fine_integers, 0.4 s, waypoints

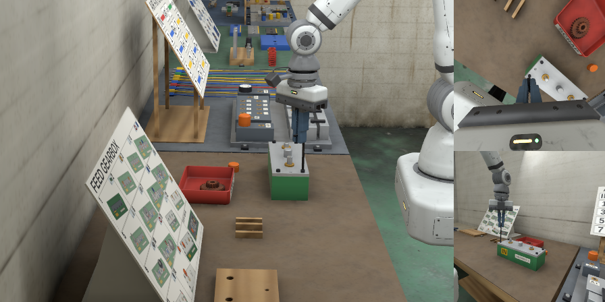R 405 45 155, 0 0 -100, 76 -65 0, 4. Base. Camera 408 1660 672, 9 -94 -33, -99 -10 1
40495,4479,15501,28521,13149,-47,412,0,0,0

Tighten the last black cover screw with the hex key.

40485,4202,15485,29539,10609,46,38,-15,0,0
